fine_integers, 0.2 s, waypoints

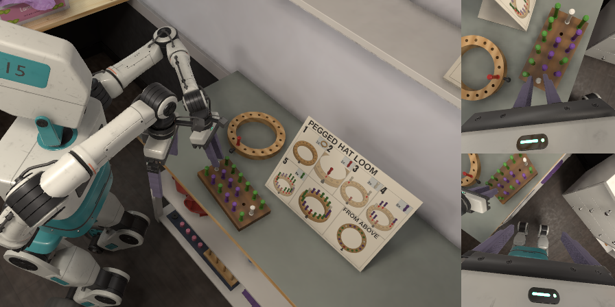R 372 -25 316, 0 0 -100, 0 -100 0, 128. L 470 219 81, 33 -6 -94, -19 -98 0, 27. Base. Camera 590 -592 1178, -6 61 -79, 98 19 8
37150,-2501,31633,-31414,-1,-7,12800,46975,21926,8129,30508,-2881,5331,2740,0,0,0

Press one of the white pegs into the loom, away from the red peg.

37212,-2443,31610,-31415,-1,-2,12800,47058,21943,5768,30492,-2882,5349,2740,46,7,4
